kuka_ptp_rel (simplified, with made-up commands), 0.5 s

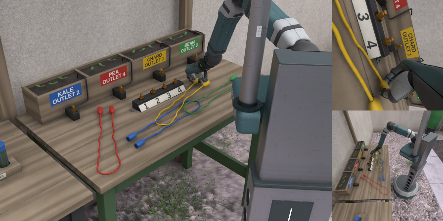R joints -31 63 95 -24 -40, 607 316 867, 42 -20 -88, 47 88 2, 15, tips 16 30 124, 20 60 126, 2 59 124. Torso joints 767. Base. Camera -1127 362 1783, 85 5 -53, 6 -100 1

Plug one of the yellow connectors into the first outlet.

PTP_REL {A1 -3.48, A2 -8.70, A3 7.94, A4 -1.44, A5 11.81}
GRIP(0.4)
SET_thumb({thumb_x -3.0, thumb_y -11.0, thumb_z 9.0})
SET_index({index_x -0.2, index_y 8.0, index_z 6.0})
SET_middle({middle_x 0.1, middle_y 3.2, middle_z 2.8})
